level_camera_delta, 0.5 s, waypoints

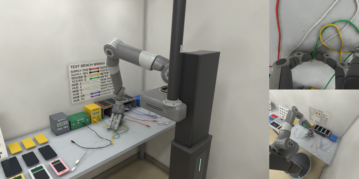R -117 715 1372, -2 100 -4, -36 -5 -93, 8, tips 0 -20 157, 30 125 157, 0 11 160, -30 121 160. Base. Camera 721, 0 30 96, 100 -1 0

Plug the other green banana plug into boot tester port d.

R500502499500500500492t500505499i500490508m500494497r500492507
